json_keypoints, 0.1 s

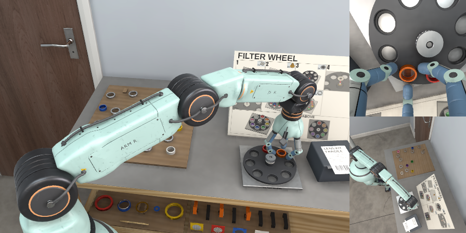R 322 -613 36, -1 1 -100, 80 61 0, 41, tips 0 -28 147, 24 14 146, -25 15 147. Base. Camera -483 -313 829, 78 5 -63, 5 -100 -2
{"arm": {"points": [322.5, -613.2, 156.1, 297.6, -631.1, 36.2, 346.1, -594.2, 36.1], "thumb": [0.0, -28.3, 147.1], "index": [24.2, 14.0, 146.5], "middle": [-25.1, 14.7, 146.9]}, "base": [0.0, 0.0, 0.000]}

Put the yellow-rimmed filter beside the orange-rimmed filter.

{"arm": {"points": [322.5, -613.2, 163.6, 297.8, -630.9, 43.7, 345.8, -594.4, 43.6], "thumb": [0.0, -27.9, 147.0], "index": [24.2, 13.6, 146.5], "middle": [-25.4, 14.8, 147.0]}, "base": [-0.1, 0.0, 0.000]}
